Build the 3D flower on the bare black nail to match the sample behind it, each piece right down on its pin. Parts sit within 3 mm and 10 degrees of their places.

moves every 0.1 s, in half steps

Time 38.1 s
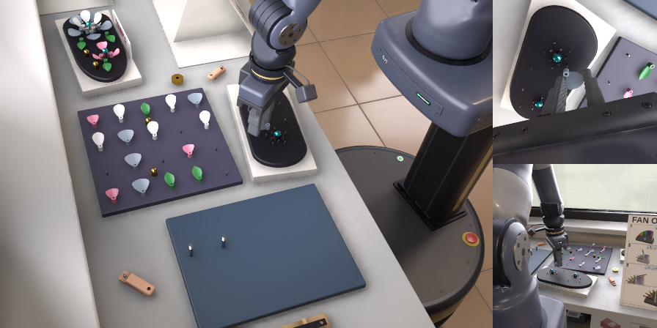C551 R514693424496600500449498414026e552561443

hold
R500502500
R500504500500504503500
R501508502501506504500
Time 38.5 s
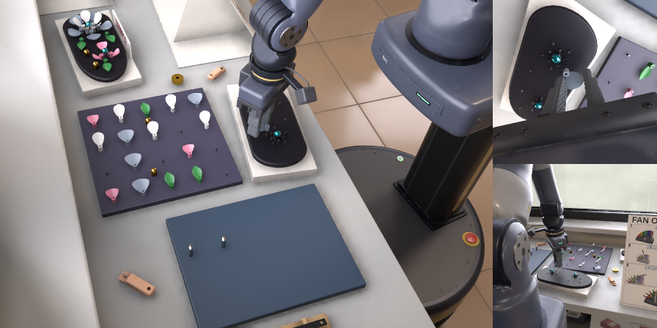C551 R514694424495600500447497415026e552562443

R501514502500506503500
R501514502
R500512503
R501508502
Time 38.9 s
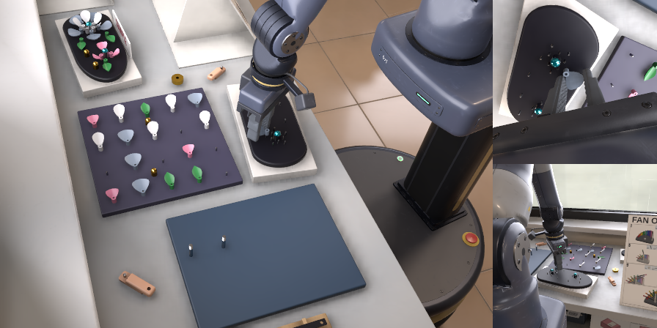C551 R514697424494600500446497416026e550563442

R500506500
R500504500
R501502502
hold
hold
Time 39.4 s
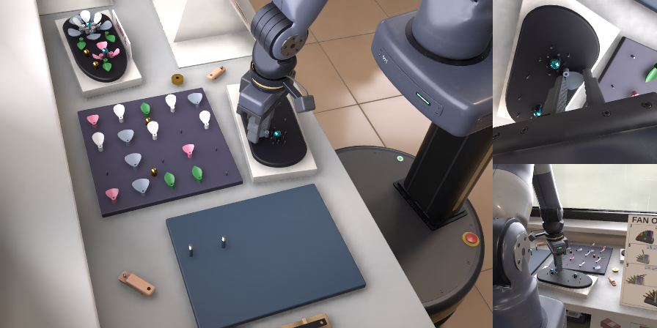C551 R514698424494600500446497416026e549564441

hold
R501502502
R501504502
R501504502
R500502500
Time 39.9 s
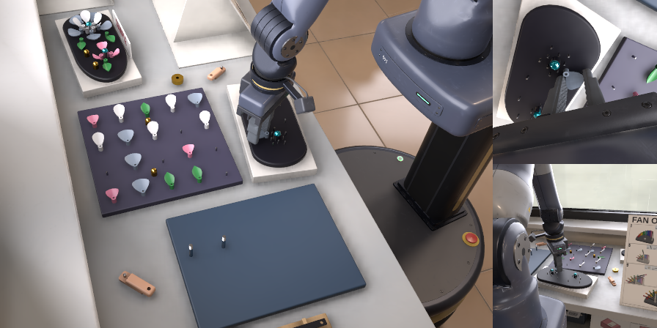C551 R514699424494600500446497416026e549564441

R500502500
R501500502500500500510
R501500502500500500506
hold
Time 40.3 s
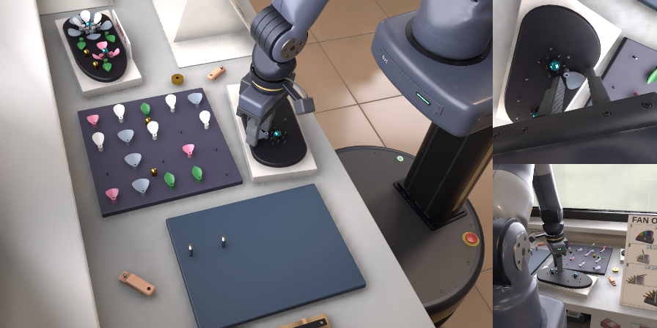C551 R514699424494600500446497416036e548565441

hold
R501496502
R501494502
R501490502
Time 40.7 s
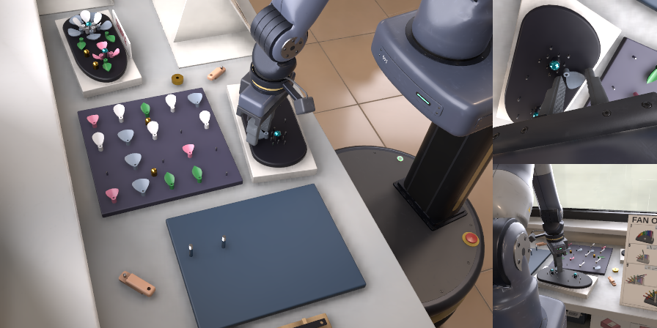C551 R514699424494600500446497416032e549564441

R500480500
R497472503
R486476515
R471486530500502500503
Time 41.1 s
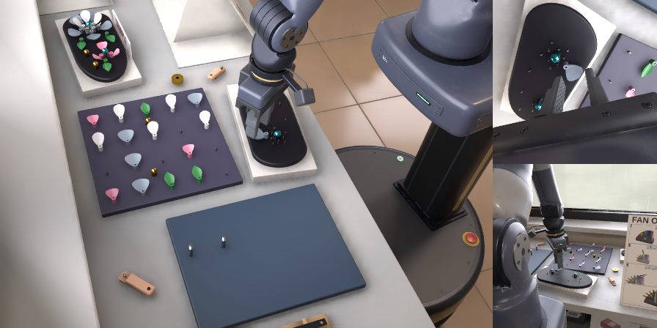C551 R513694425494600500446497416032e551562443

R447494551500506497500
R427498568499508496500
R419500578499508496500
R419500578499508496500
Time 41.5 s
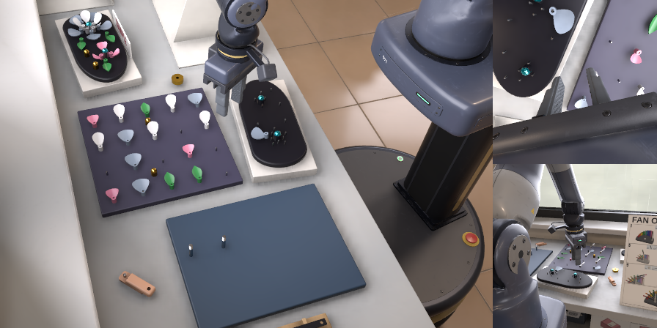C551 R498694439497600500442498419035e544565452

R422500572500508497500
R438502559500506497500
R460508540502504499500
R482516519
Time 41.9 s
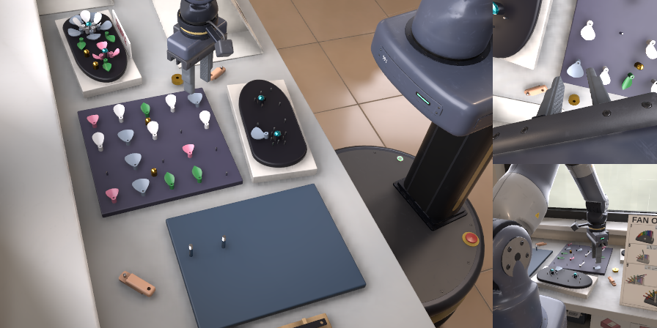C551 R484694451500600500438500422035e537571460

R497514505
R500508500
R502504499
hold
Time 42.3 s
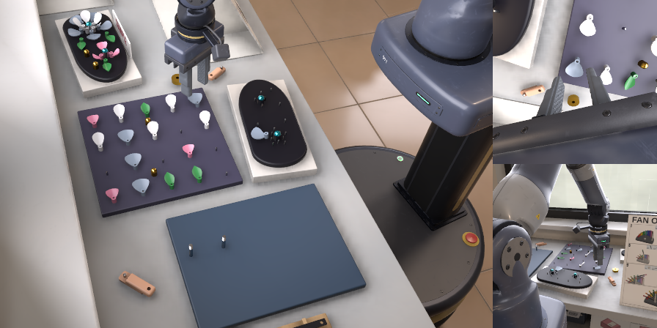C551 R483697452500600500438500422035e535572460

R501500502
hold
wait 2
R503500500500502500500
R503504500500504500500
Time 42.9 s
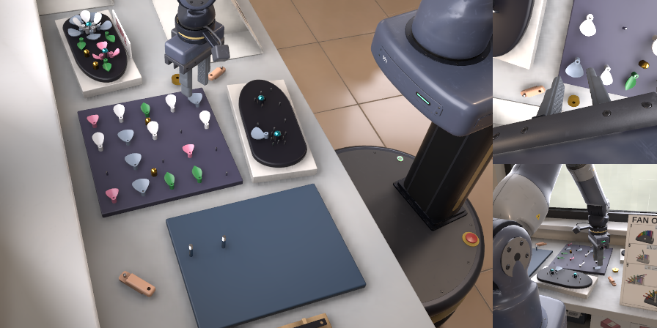C551 R484697452500600500437500422035e535573460

R503514500500504500500
R501524502500504500500
R501526502
R501524502498502501500
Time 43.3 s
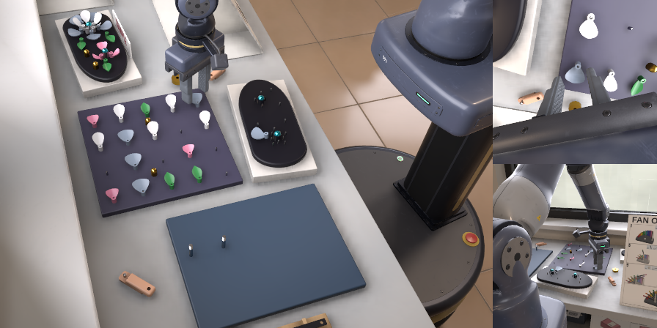C551 R484702452500600500435500424035e533575460

R501518502
R503510500500500500465
R503502500
hold
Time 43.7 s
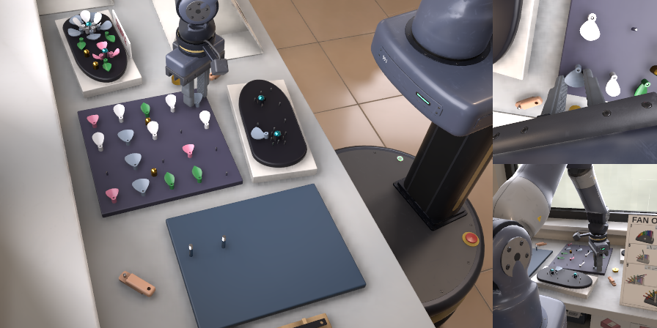C551 R484705452500600500435500424026e531577460

hold
hold
R501492502
R501484502
R501466502
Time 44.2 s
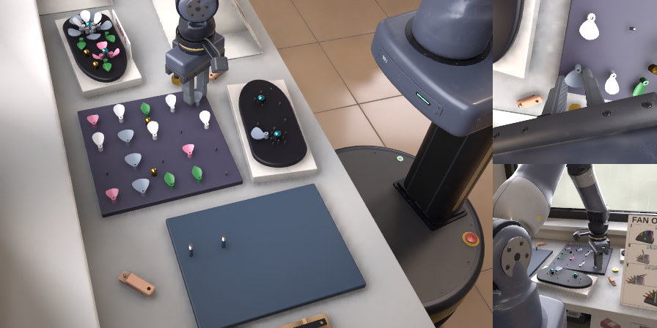C551 R484703452499600500435500424025e532576460

R504452499500502500500
R516450494500514500500
R534462484500528500500
R563478469502552499500
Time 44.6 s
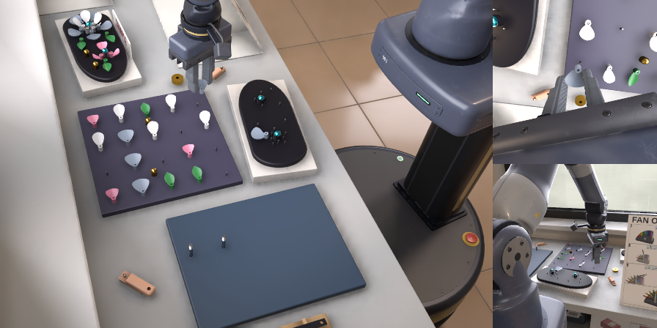C551 R486695451499600500429500429025e538569459

R588492455500574497500
R603498448500586497500
R607498447502590499500
R610498447503592497500
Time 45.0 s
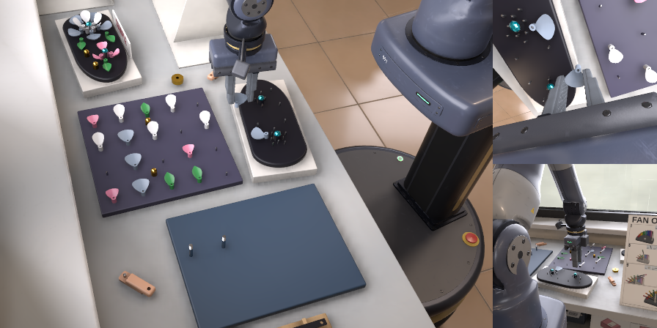C551 R508693440501600501401501486025e548562452

R607498447503590497500
R593498454502578499500
R575498464502562499500
R545500479502540499500
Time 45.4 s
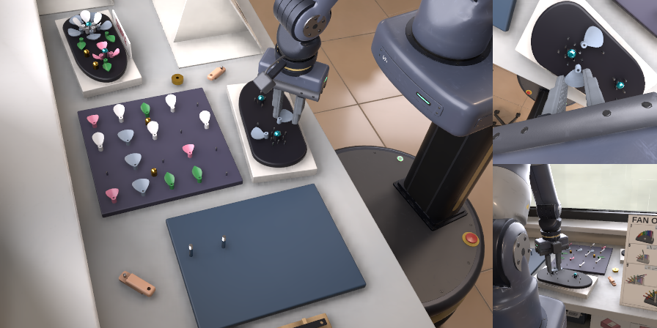C551 R528693430502600502409501542025e556557445

R519502491500518500500
hold
R500502500
hold
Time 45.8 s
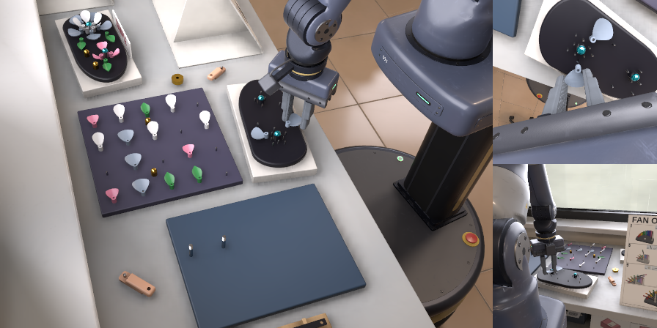C551 R531693428503600502413501549025e557557444

hold
hold
R501500502
R501504502
R501510502500498497500
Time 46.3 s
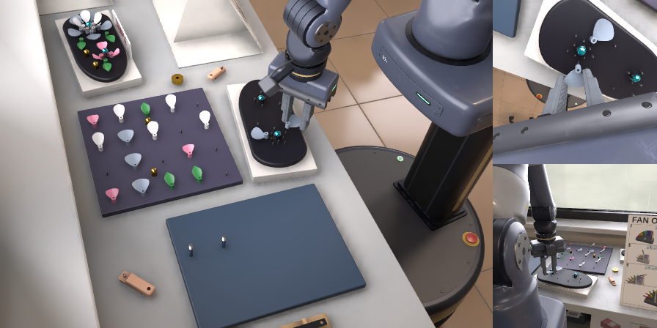C551 R531694428503600502413502549025e557558443

R501514502
R500514503
R498512501
R500508500
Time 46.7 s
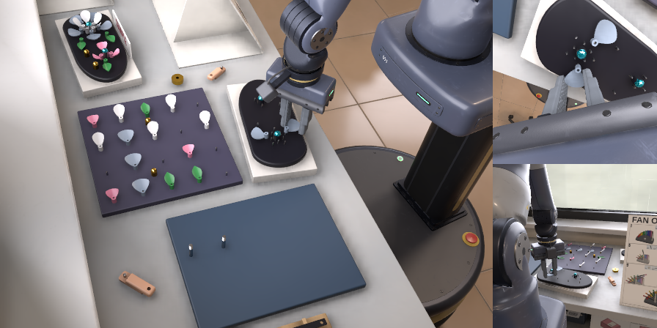C551 R531697428504600502413502549025e554560442

R501508502
hold
R501502502
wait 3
R501502502
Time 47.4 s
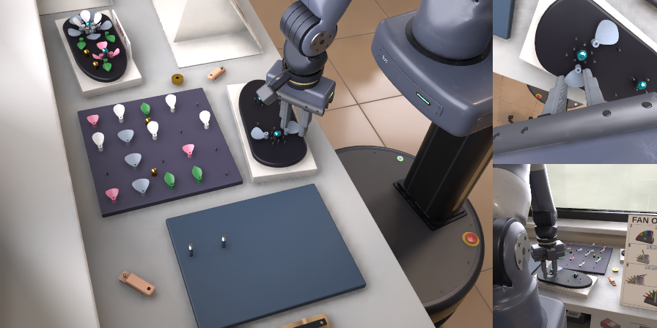C551 R531698428504600502413502549025e553561442

R501504502
R501504502
R500504500
hold
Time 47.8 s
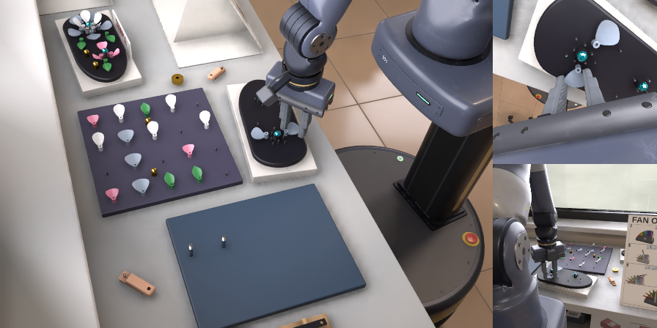C551 R531699428504600502413502549025e552562441

R501500502500500500510
R501500502500500500507
hold
hold
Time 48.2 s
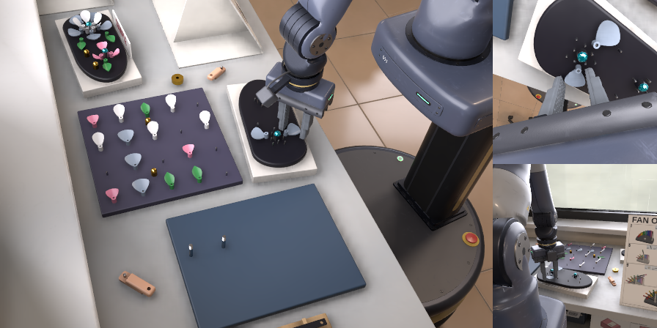C551 R531699428504600502413502549032e552562441

R501498502
R501494502
R501488502
R500480500
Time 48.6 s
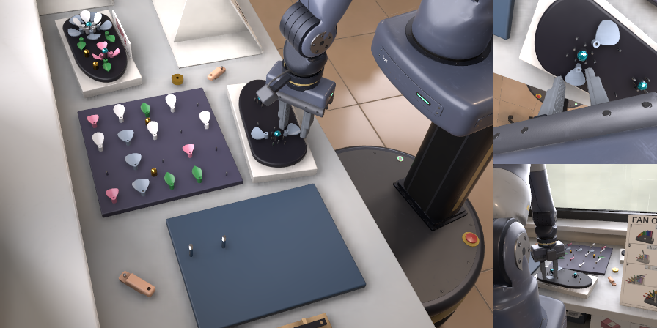C551 R531698428504600502413502549032e553561442

R498474501
R493478501
R483486502500498500503
R460494500498494501500
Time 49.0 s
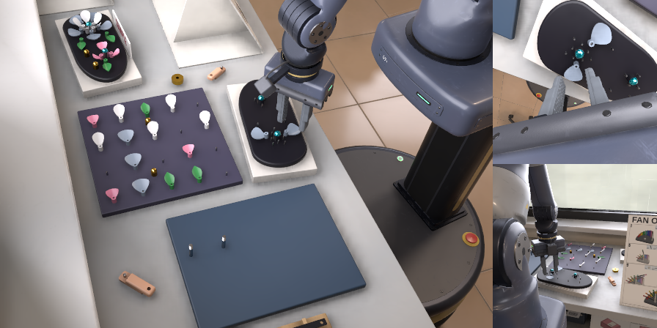C551 R529694428504600502412502548035e556558443

R436498500498490501500
R414500498498488501500
R394500497498486501500
R384500497498484501500
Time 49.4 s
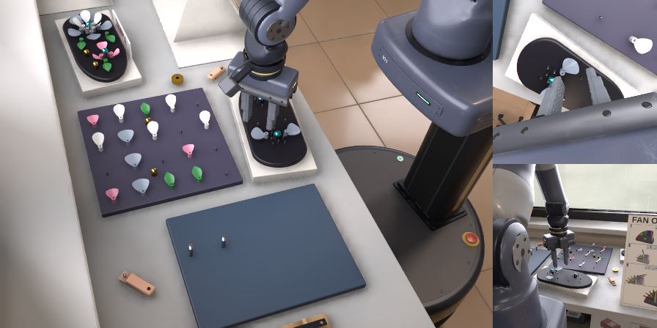C551 R511694427503600501408502540035e548563445

R378500497500484503500
R378500497500484503500
R380500496498484504500
R378500497498484504500
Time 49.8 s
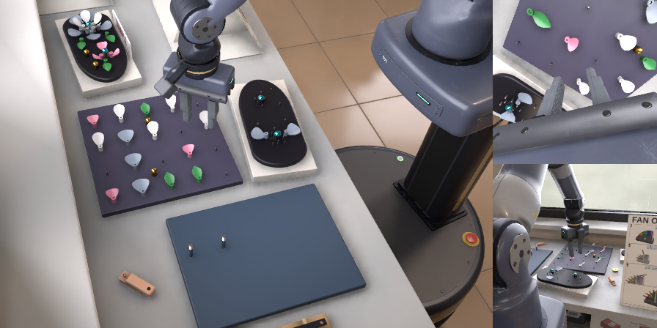C551 R484694426501600501404501528035e537574446

R384500497498484501500
R391500496498486501500
R402500497498486504500
R425500499498490504500
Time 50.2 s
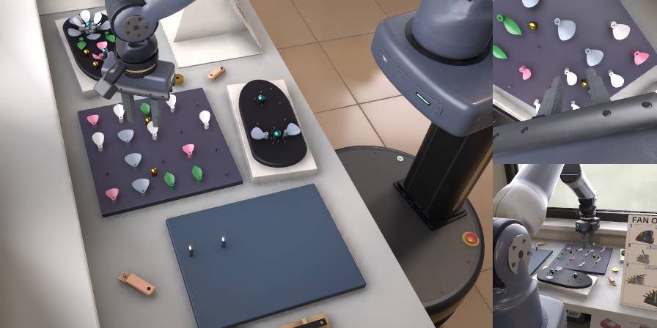C551 R460694425501600500402501517035e527589447

R452500499500494503500
R475506498
R492512499
R498512501
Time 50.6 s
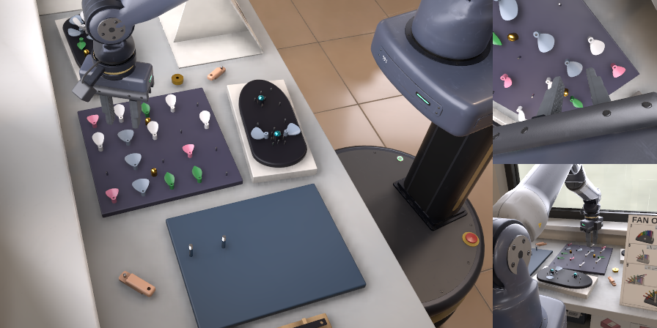C551 R453695425500600500401500515035e524596446

R500508500
hold
hold
R501498502500498500500
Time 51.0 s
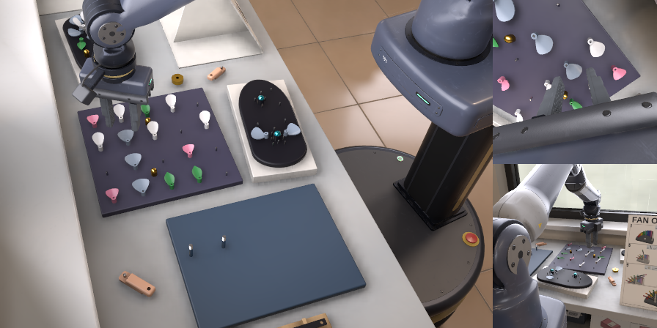C551 R453697425500600500401500515035e523597446

hold
hold
R501502502500502500500
R503506500500504500500
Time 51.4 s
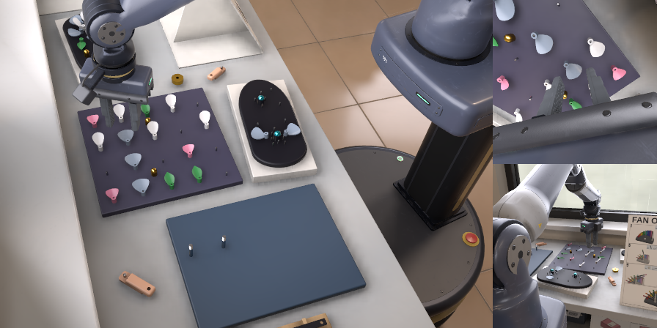C551 R453697425500600500401500514035e523597446

R504514502498506501500
R504522502
R501526502500502500500
R501524502
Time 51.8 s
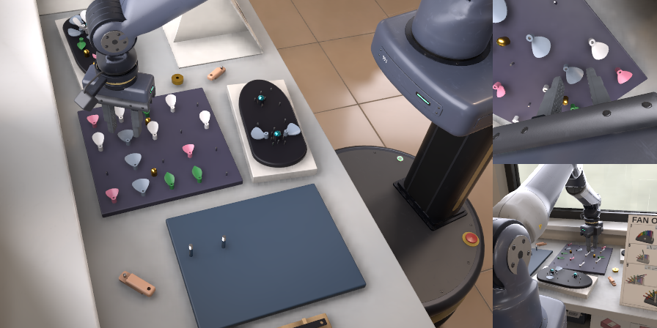C551 R453702425500600500402500517035e522599446

R501516502
R501508502500502500465
hold
hold
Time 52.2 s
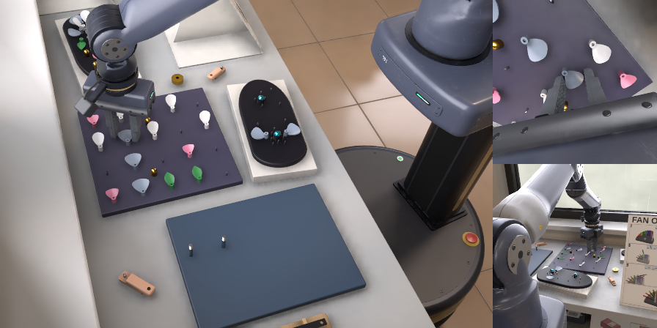C551 R453704425500600500402500518027e522601446

hold
hold
R503492500
R503484500
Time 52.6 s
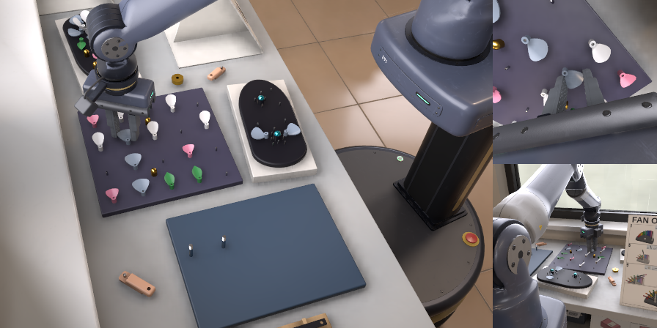C551 R453703425500600500402500518026e522601446

R501466502
R503452500
R513452502
R527464503
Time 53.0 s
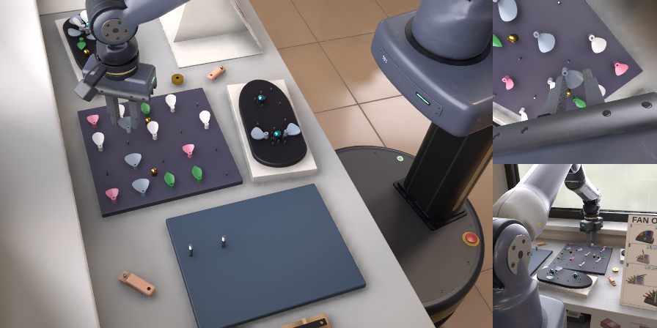C551 R455695425500600500402500518026e524595447

R551478507500502500500
R576490508501504502500
R597496511503506500500
R611498512502506499500
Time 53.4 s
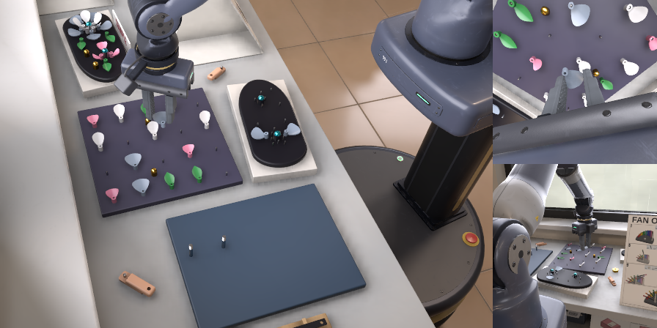C551 R473693427499600501402499522026e532581447

R615498514502506499500
R618498514503506500500
R620498513503506500500
R618498514502508499500
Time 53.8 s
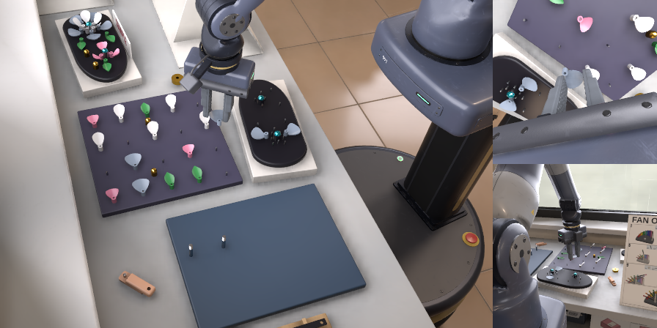C551 R498693430498600502404498526026e543568447

R612496514502506499500
R604496513502506499500
R580498510500504500500
R559500507500504500500
